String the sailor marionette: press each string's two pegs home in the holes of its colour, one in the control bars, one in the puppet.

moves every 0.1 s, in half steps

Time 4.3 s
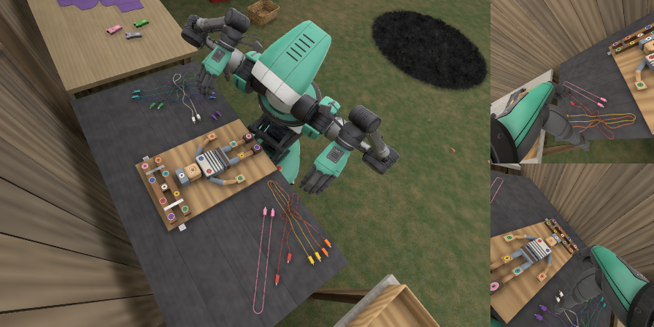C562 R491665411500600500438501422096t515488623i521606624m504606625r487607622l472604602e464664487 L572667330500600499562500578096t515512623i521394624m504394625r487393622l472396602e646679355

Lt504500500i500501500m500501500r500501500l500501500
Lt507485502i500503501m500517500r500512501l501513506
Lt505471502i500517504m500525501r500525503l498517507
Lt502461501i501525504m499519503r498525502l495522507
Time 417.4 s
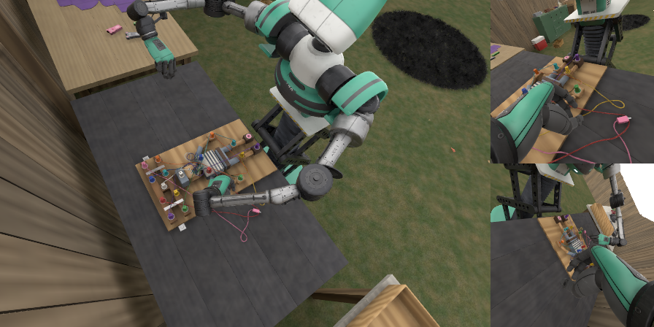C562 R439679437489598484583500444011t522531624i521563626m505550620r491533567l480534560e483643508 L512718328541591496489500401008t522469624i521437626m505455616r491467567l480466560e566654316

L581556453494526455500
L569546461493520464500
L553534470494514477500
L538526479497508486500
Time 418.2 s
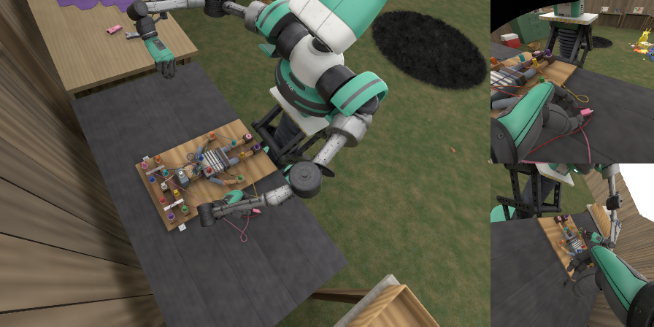C562 R439679437489598484583500444011t522531624i521563626m505550620r491533567l480534560e483643508 L527727319560579485476500403008t522469624i521437626m505455616r491467567l480466560e563659320

hold
L512514500500502500500
L523530501
L528536497500502500500
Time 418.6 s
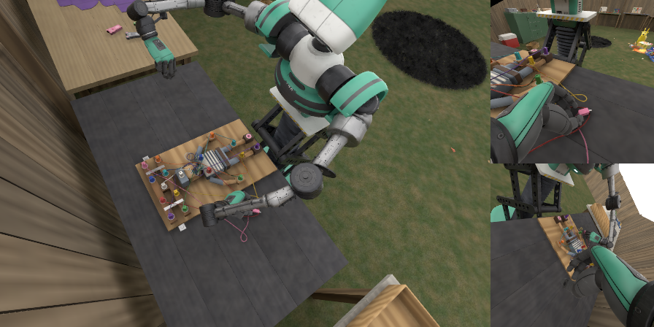C562 R439679437489598484583500444011t522531624i521563626m505550620r491533567l480534560e483643508 L530731319560579485475500403008t522469624i521437626m505455616r491467567l480466560e564660319

L522528495
L515518495
L508510498
hold
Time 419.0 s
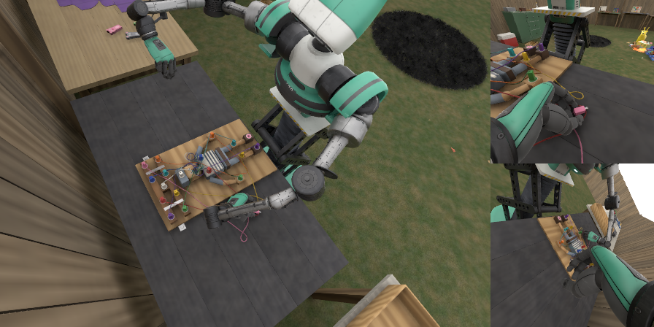C562 R439679437489598483583500444011t522531624i521563626m505550620r491533567l480534560e483643508 L533734318560579484474500403008t522469624i521437626m505456615r491467567l480466560e566662319

L503504499
hold
L501502498
hold
Lt500495501i500504500
hold
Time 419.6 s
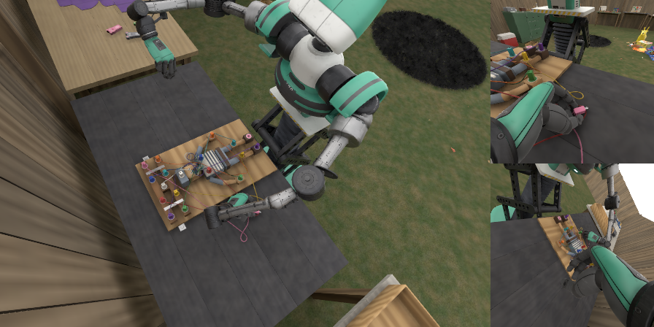C562 R439679437489598483583500444011t522531624i521563626m505550620r491533567l480534560e483643508 L533735318560579484474500403005t522467625i521439626m505456615r491467567l480466560e566662318

Li500504500
Li500504499
Lt499496499i500505499
Lt499495498i500506499
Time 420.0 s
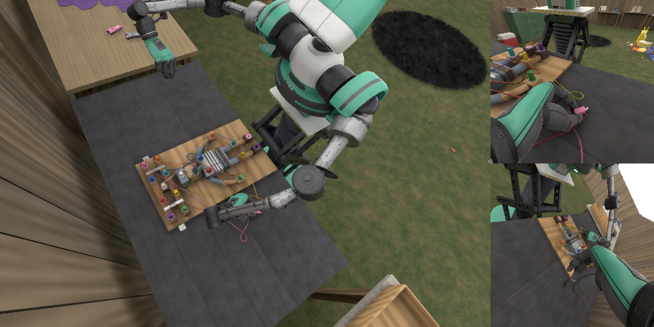C562 R439679437489598483583500444011t522531624i521563626m505550620r491533567l480534560e483643508 L533734318560579484474500403002t521466625i521441626m505456615r491467567l480466560e566662318

Lt500494497
Lt502493497i499507498
Li499508497
Lt502492498
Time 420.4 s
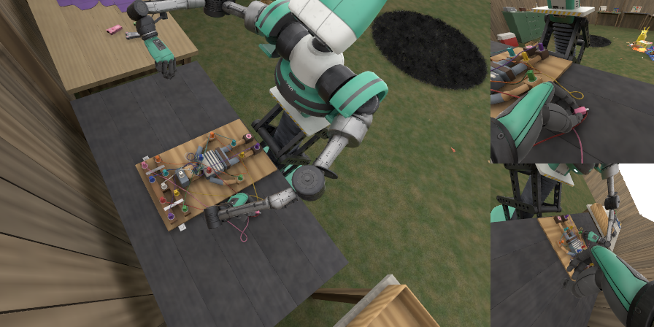C562 R439679437489598483583500444011t522531624i521563626m505550620r491533567l480534560e483643508 L533734318560579484474500403001t522465624i521441626m505456615r491467567l480466560e566662318

hold
hold
L499480502499500502500
L493454507501502506500
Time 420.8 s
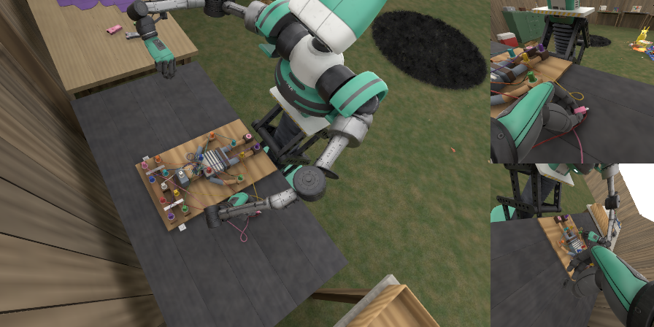C562 R439679437489598484583500444011t522531624i521563626m505550620r491533567l480534560e483643508 L533732319559579484474500403001t523465624i521441626m505456616r491467567l480466560e567661318

L477428523505508518500
L464418541508512527500e524452470
L448410557514516538500
L440412566516518542500
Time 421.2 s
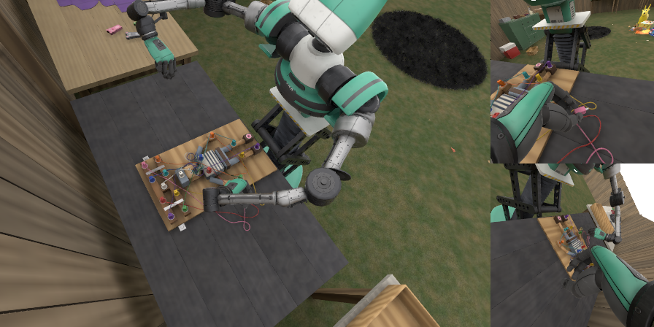C562 R440679437489598484583500444011t522531624i521563626m505550620r491533567l480534560e483643508 L524716327540590485465500406001t523465624i521441626m505456616r491467567l480466560e571653312

L433420573518520545500
L429432575519520544500
L424452582522520543500e479488510
L424470589524520544500e474496514
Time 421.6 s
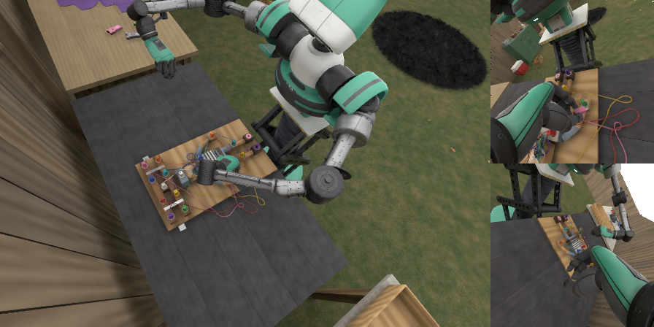C562 R440679436489598484583500444011t522531624i521563626m505550620r491533567l480534560e483643508 L511705341513599493454500411001t523465624i521441626m505456616r491467567l480466560e570649312

L446488601525520543500e487508508
L477498612526520541500
L519502613529520540500
L553502609529520540500
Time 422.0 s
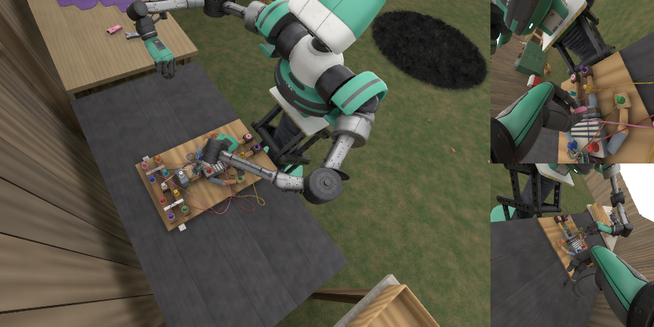C562 R439679437489598483583500444011t522531624i521563626m505550620r491533567l480534560e483643508 L505704366482597513440500420001t523465624i521441626m505456616r491467567l480466560e571652312

L572508605530520539500e574532475
L578514604532520538500e573534481
L576524603533520536500e570540489
L574532599533520534500e564548497
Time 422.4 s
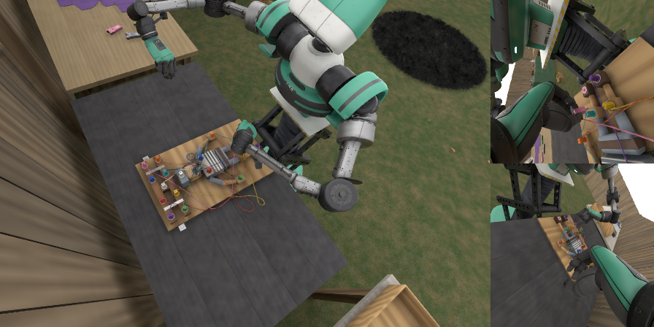C562 R440679437489598483583500444011t522531624i521563626m505550620r491533567l480534560e483643508 L517705385464587534431499428001t523465624i521441626m505456616r491467567l480466560e585659308

L565536586530518527500e553546504
L555536570526514522500e541540508
L538528551517510514500
L526522536512506508500
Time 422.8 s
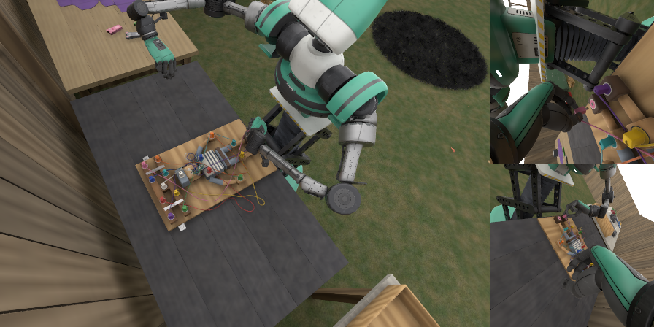C562 R440679437489598484583500444011t522531624i521563626m505550620r491533567l480534560e483643508 L528711402455572553424500435001t523465624i521441626m505456616r491467567l480466560e593667309

L516516520
L507516507
L502510501
hold
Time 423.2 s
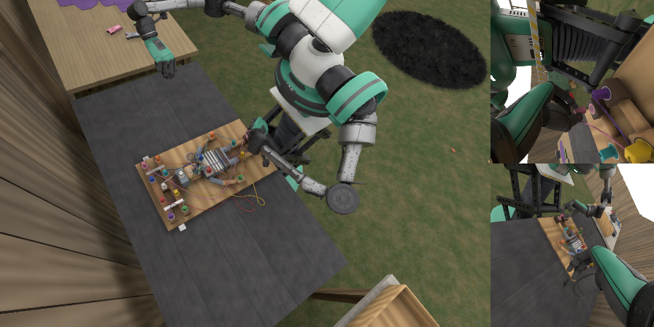C562 R439679437489598484583500444011t522531624i521563626m505550620r491533567l480534560e483643508 L530714403455571554423500436001t523465624i521441626m505456616r491467567l480466560e594669310

hold
hold
L498502496
L496506495
hold
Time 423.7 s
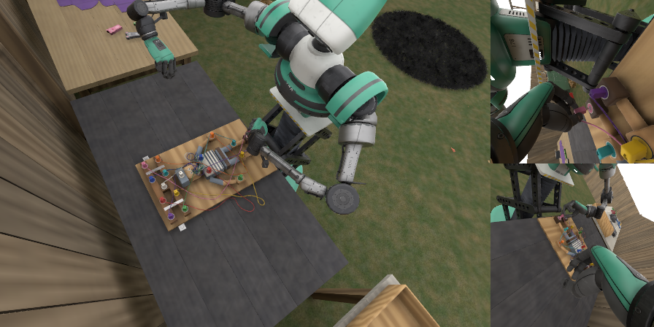C562 R439679437489598484583500444011t522531624i521563626m505550620r491533567l480534560e483643508 L529715403455571554423500436001t523465624i521441626m505456616r491467567l480466560e594669310

L498502499
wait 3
L502502501
L502506501
L502508501
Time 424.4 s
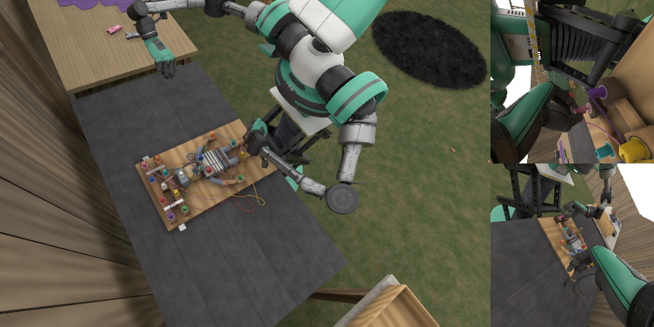C562 R439679437489598484583500444011t522531624i521563626m505550620r491533567l480534560e483643508 L529715403455571554423500436001t523465624i521441626m505456616r491467567l480466560e594669310

L500508500
hold
hold
hold
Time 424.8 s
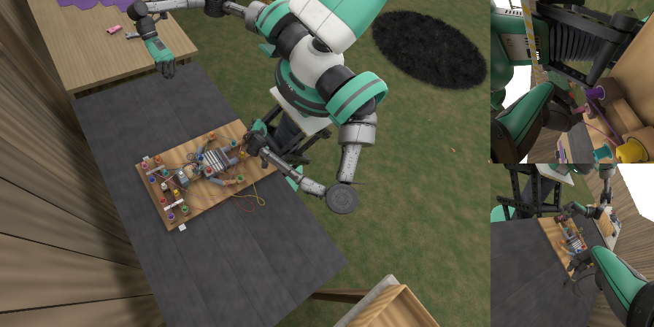C562 R439679437489598484583500444011t522531624i521563626m505550620r491533567l480534560e483643508 L529716403455571554423501436001t523465624i521441626m505456616r491467567l480466560e594670311

hold
hold
hold
hold
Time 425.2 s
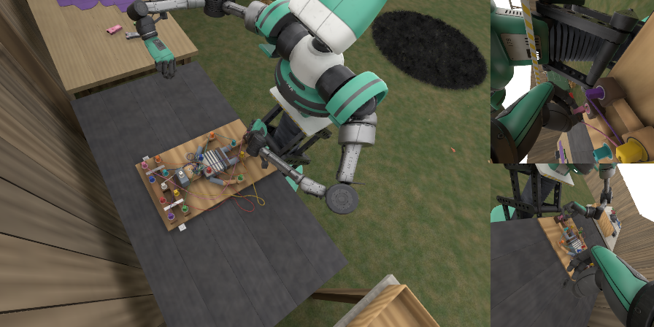C562 R439679437489598484583500444011t522531624i521563626m505550620r491533567l480534560e483643508 L529716403455571554423501436001t523465624i521441626m505456616r491467567l480466560e594670311

hold
hold
hold
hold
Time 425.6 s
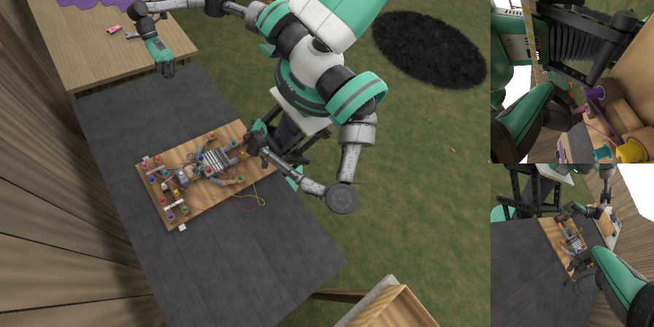C562 R439679437489598484583500444011t522531624i521563626m505550620r491533567l480534560e483643508 L529716403455571554423500436001t523465624i521441626m505456616r491467567l480466560e594670311

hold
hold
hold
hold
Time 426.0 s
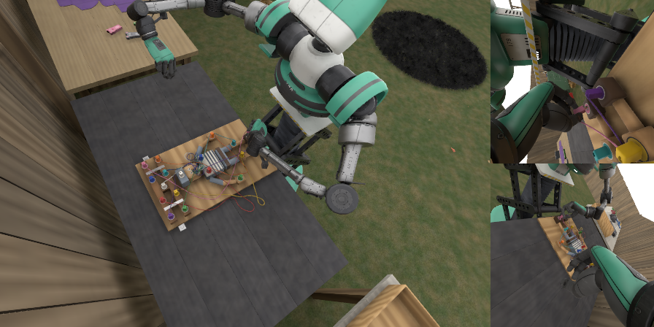C562 R439679437489598484583500444011t522531624i521563626m505550620r491533567l480534560e483643508 L529716403455571554423500436001t523465624i521441626m505456616r491467567l480466560e594670311

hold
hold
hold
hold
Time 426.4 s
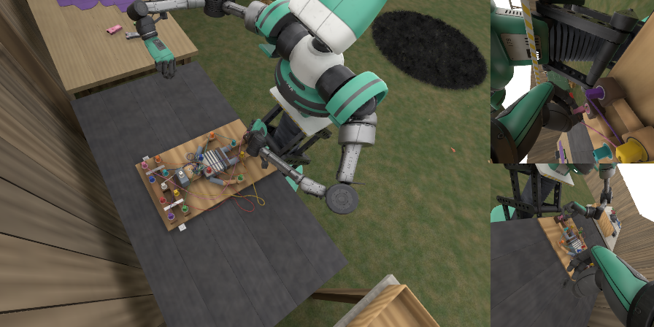C562 R439679437489598484583500444011t522531624i521563626m505550620r491533567l480534560e483643508 L529716403455571554423500436001t523465624i521441626m505456616r491467567l480466560e594670311

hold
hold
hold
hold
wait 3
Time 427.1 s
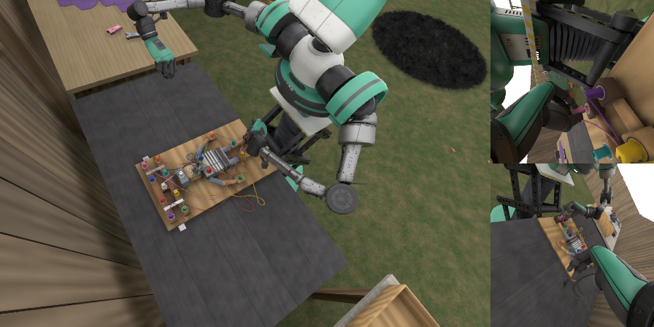C562 R439679437489598484583500444011t522531624i521563626m505550620r491533567l480534560e483643508 L529716403455571554423500436001t523465624i521441626m505456616r491467567l480466560e594670311

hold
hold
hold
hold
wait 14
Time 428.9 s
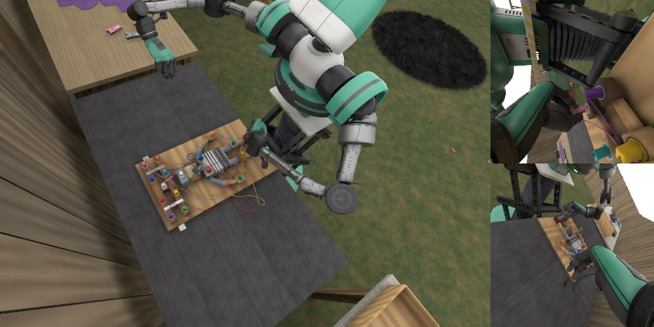C562 R439679437489598484583500444011t522531624i521563626m505550620r491533567l480534560e483643508 L529716403455571554423500436001t523465624i521441626m505456616r491467567l480466560e594670311

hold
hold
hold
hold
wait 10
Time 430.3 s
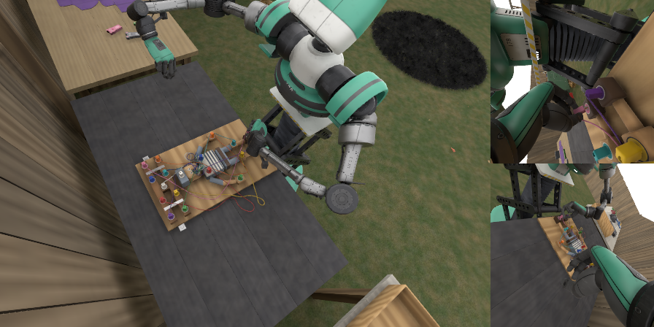C562 R439679437489598484583500444011t522531624i521563626m505550620r491533567l480534560e483643508 L529716403455571554423500436001t523465624i521441626m505456616r491467567l480466560e594670311

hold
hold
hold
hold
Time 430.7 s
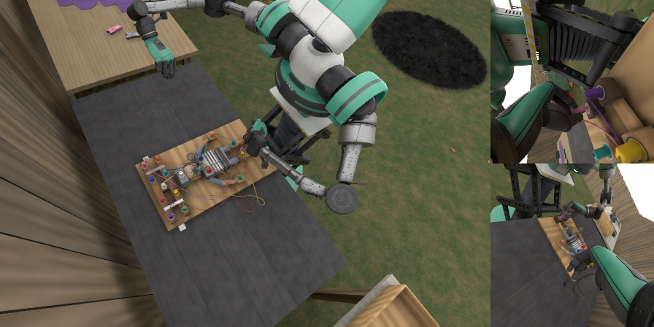C562 R439679437489598484583500444011t522531624i521563626m505550620r491533567l480534560e483643508 L529716403455571554423500436001t523465624i521441626m505456616r491467567l480466560e594670311

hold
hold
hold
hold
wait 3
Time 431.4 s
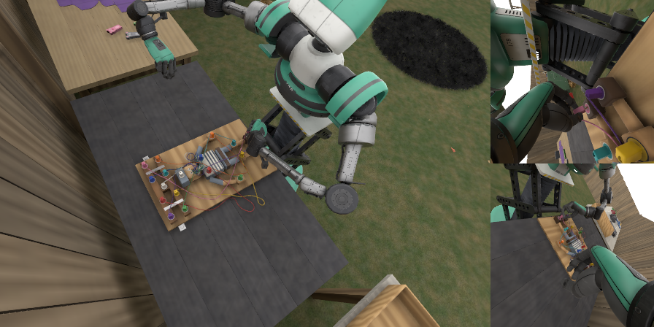C562 R439679437489598484583500444011t522531624i521563626m505550620r491533567l480534560e483643508 L529716403455571554423500436001t523465624i521441626m505456616r491467567l480466560e594670311

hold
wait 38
L500496500
L499494502
L497492505
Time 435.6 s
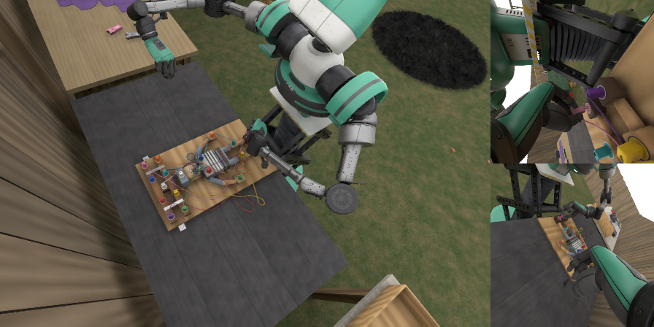C562 R439679437489598484583500444011t522531624i521563626m505550620r491533567l480534560e483643508 L529716403455571554423500436001t523465624i521441626m505456616r491467567l480466560e594670311

L494494508
L494496508
L493498507
L495500504
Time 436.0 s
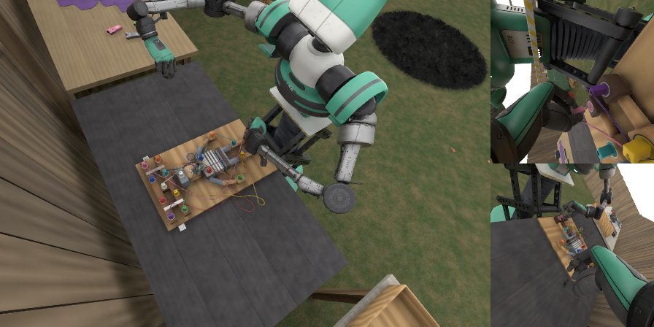C562 R439679437489598484583500444011t522531624i521563626m505550620r491533567l480534560e483643508 L528715405455571554423501436001t523465624i521441626m505456616r491467567l480466560e592670311

L498502503
hold
L502502501
hold
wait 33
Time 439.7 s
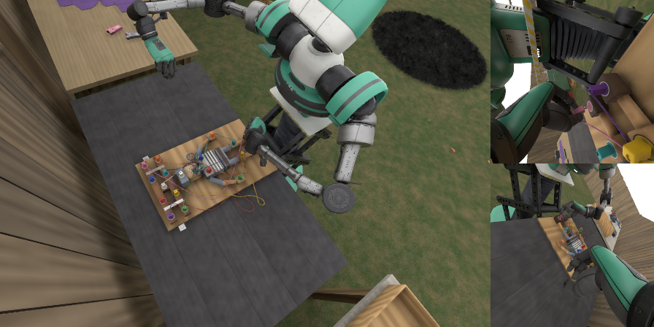C562 R439679437489598484583500444011t522531624i521563626m505550620r491533567l480534560e483643508 L528716405455571554423500436001t523465624i521441626m505456616r491467567l480466560e592670311

hold
hold
hold
hold
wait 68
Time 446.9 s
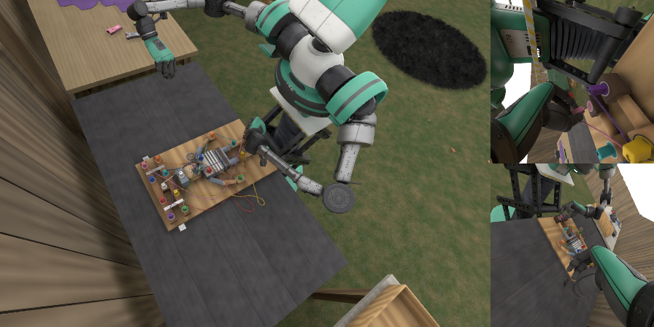C562 R439679437489598484583500444011t522531624i521563626m505550620r491533567l480534560e483643508 L528716405455571554423500436001t523465624i521441626m505456616r491467567l480466560e592670311

hold
hold
hold
hold
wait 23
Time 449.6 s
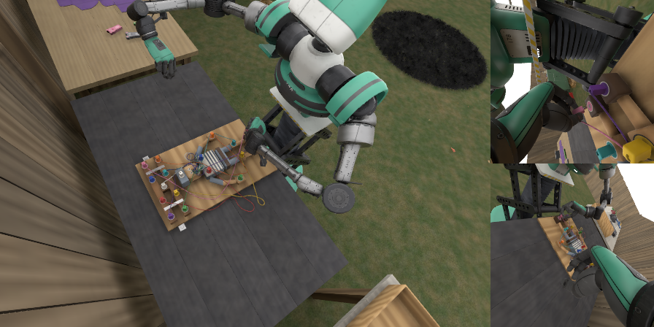C562 R439679437489598484583500444011t522531624i521563626m505550620r491533567l480534560e483643508 L528716405455571554423500436001t523465624i521441626m505456616r491467567l480466560e592670311

hold
hold
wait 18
L500504500
L500508500
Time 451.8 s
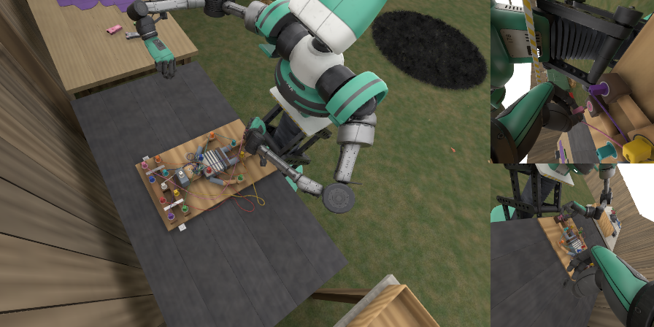C562 R439679437489598484583500444011t522531624i521563626m505550620r491533567l480534560e483643508 L528716405455571554423500436001t523465624i521441626m505456616r491467567l480466560e592670311

L501510498
L501508498
hold
L502504501
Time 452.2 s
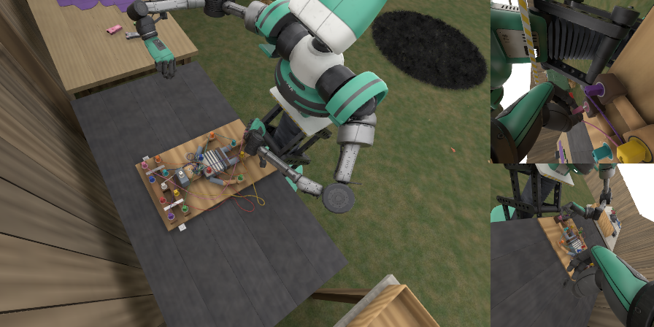C562 R439679437489598484583500444011t522531624i521563626m505550620r491533567l480534560e483643508 L528718405455571554423500436001t523465624i521441626m505456616r491467567l480466560e592671312

hold
hold
hold
hold
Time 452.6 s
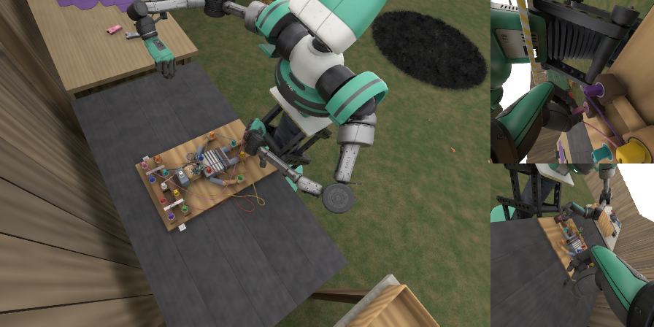C562 R439679437489598484583500444011t522531624i521563626m505550620r491533567l480534560e483643508 L528718405455571554423500436001t523465624i521441626m505456616r491467567l480466560e592671312

hold
hold
hold
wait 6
L501500498
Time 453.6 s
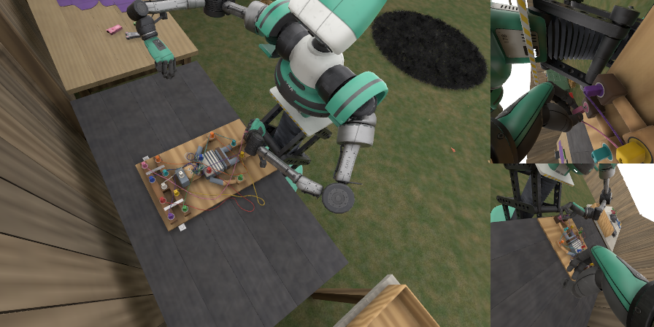C562 R439679437489598484583500444011t522531624i521563626m505550620r491533567l480534560e483643508 L528718405455571554423500436001t523465624i521441626m505456616r491467567l480466560e592671312

L502500497
L503500495
L505502496t498499500i500502499
L505502496t496499501i500504499
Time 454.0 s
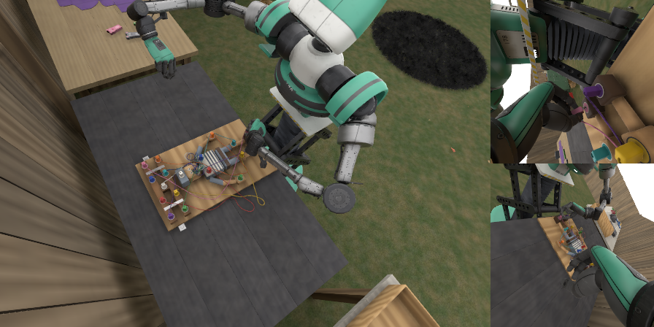C562 R439679437489598483583500444011t522531624i521563626m505550620r491533567l480534560e483643508 L528718404455571554423500436002t523465625i521441626m505456616r491467567l480466560e593671312

L506502494t496497500i500506498
L504502493t498495500i500507498m500499501
L503504495t501493498i499508497m500498501
L502504497t502492497i499508497m500497502
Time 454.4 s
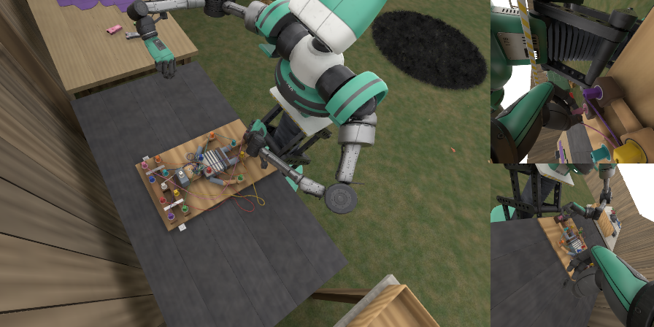C562 R439679437489598483583500444011t522531624i521563626m505550620r491533567l480534560e483643508 L529718403455570555423501436002t520467626i521442626m505457615r491467567l480466560e594671311

hold
hold
hold
L505504496
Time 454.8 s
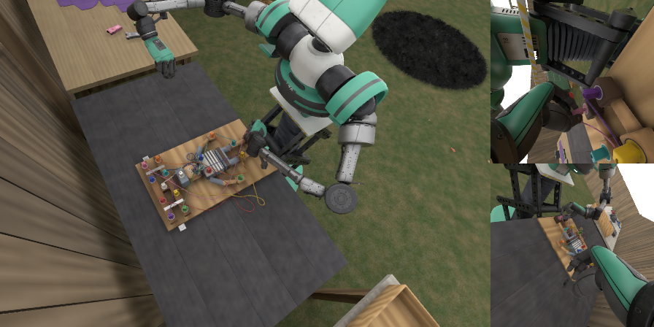C562 R439679437489598483583500444011t522531624i521563626m505550620r491533567l480534560e483643508 L529718403455570555423501436002t521467625i521443625m505457615r491467567l480466560e594671311

hold
L506504494
L506504494
hold
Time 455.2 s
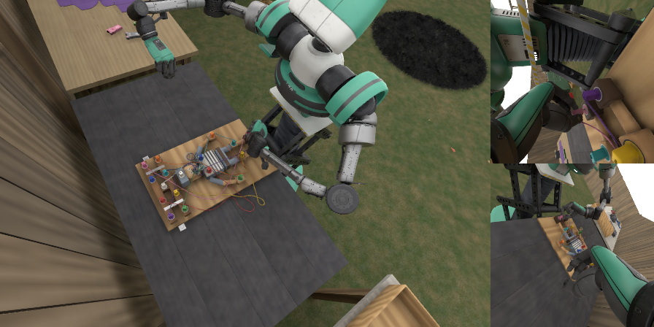C562 R439679437489598483583500444011t522531624i521563626m505550620r491533567l480534560e483643508 L529718403454570555423500436002t521467625i521443625m505457614r491467567l480466560e595670311

L504504498
hold
hold
hold
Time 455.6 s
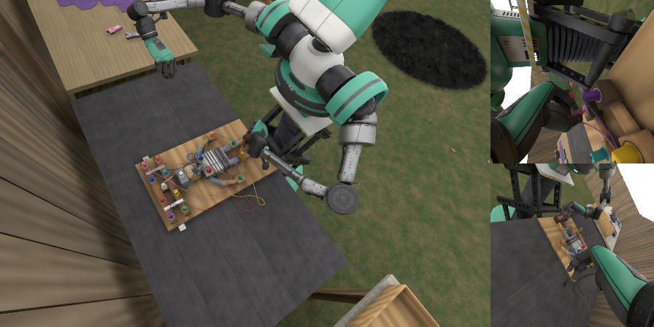C562 R439679437489598483583500444011t522531624i521563626m505550620r491533567l480534560e483643508 L530718402454570555423500436002t521467625i521443625m505457614r491467567l480466560e595670311

L504506498
L506506499
L506508499
L504508501
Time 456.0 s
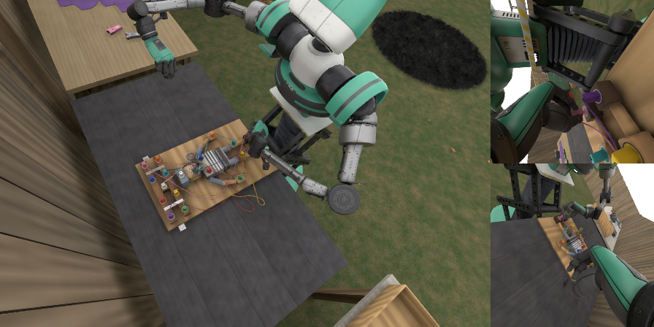C562 R440679437489598483583500444011t522531624i521563626m505550620r491533567l480534560e483643508 L531718402454570555423500436002t521467625i521443625m505457614r491467567l480466560e596670311

L503508499498500499500
hold
Lt501496499i500499500m500498502
Lt501493499i501499501m500498503
